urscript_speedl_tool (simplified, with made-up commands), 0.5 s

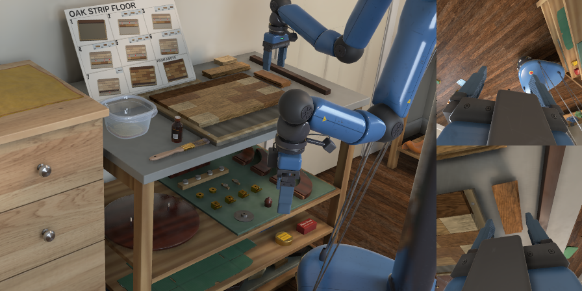R 258 761 2188, 0 100 0, 72 0 69, 69. L 200 738 1223, 0 100 0, 7 0 100, 94. Base. Camera 1626, 3 45 89, 100 -7 0

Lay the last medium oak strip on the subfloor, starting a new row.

right: speedl(in_tool([0.005, 0.002, 0.000, 0.00, -0.01, -0.01]), a=5)
right: rq_move(68)
left: speedl(in_tool([0.000, 0.000, 0.000, 0.00, 0.00, 0.00]), a=5)
left: rq_move(0)
set_base([0.000, 0.000, 0.000])
